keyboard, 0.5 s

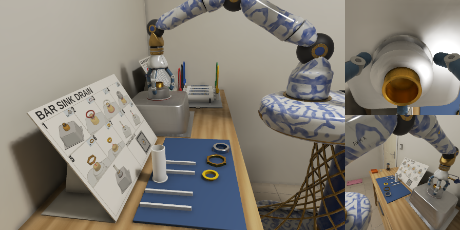R -71 235 977, -1 100 -1, 73 0 -68, 101, tips 0 -59 146, 50 29 146, -50 29 146. Base. Camera 1202, -1 35 94, 100 4 0

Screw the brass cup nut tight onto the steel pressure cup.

> d13 r51 s24 x1 thumb 0 2 0 index -2 0 0 middle 2 -1 0
